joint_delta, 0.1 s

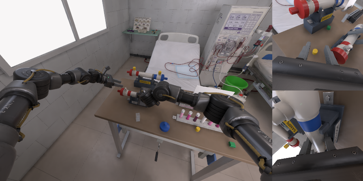R joints 74 8 -86 85 -46 -51 51, 662 54 62, 71 28 -65, -70 13 -70, 37. L joints 87 33 -118 58 -3 36 -96, 750 212 84, 38 -75 -53, -89 -46 2, 43. Torso joints 756. Base. Camera 132 11 579, 74 10 -66, 13 -99 0

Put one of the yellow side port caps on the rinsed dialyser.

R497499495493509508493463 L469480501443523547478500 B500500500
